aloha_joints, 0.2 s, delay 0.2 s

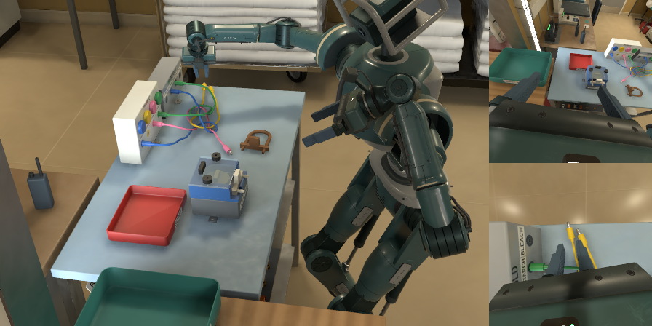R joints 43 73 -34 74 -128 99 95, 409 -647 81, -9 -37 -92, -97 24 0, 22. L joints 62 73 8 140 -78 95 32, 315 252 402, 78 -35 -51, -47 -88 -12, 110. Torso joints 384. Base. Camera 718 1364 1189, -17 -78 -60, -97 25 -4
[1.082, 1.282, 0.137, 2.451, -1.353, 1.656, 0.560, 1.00, 0.756, 1.268, -0.596, 1.298, -2.225, 1.731, 1.660, 0.20, 0.384, 0.000, 0.000, 0.000]

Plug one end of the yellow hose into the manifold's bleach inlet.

[1.084, 1.283, 0.135, 2.451, -1.353, 1.655, 0.561, 1.00, 0.746, 1.250, -0.602, 1.339, -2.229, 1.740, 1.699, 0.20, 0.384, 0.000, 0.000, 0.000]
